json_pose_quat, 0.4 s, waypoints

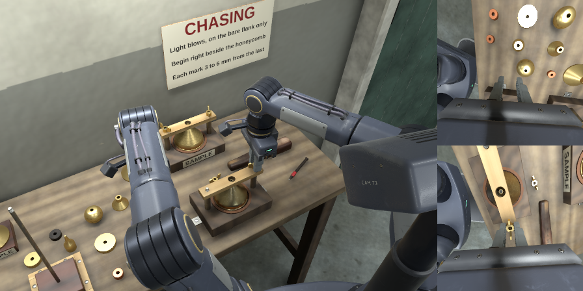R 408 90 135, 0 0 -100, 98 21 0, 16. L 338 350 131, -10 -4 -99, 92 38 -11, 25. Base. Camera -223 281 869, 69 -10 -72, -14 -99 1
{"right": {"position": [0.408, 0.090, 0.135], "rotation": [0.002, -0.630, -0.777, 0.000], "gripper": 0.016}, "left": {"position": [0.338, 0.350, 0.131], "rotation": [0.030, -0.556, -0.829, 0.044], "gripper": 0.025}, "base": [0.000, 0.000, 0.000]}

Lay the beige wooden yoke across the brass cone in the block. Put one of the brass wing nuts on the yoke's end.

{"right": {"position": [0.408, 0.089, 0.136], "rotation": [0.002, -0.629, -0.777, 0.000], "gripper": 0.045}, "left": {"position": [0.338, 0.350, 0.130], "rotation": [0.029, -0.556, -0.829, 0.044]}}
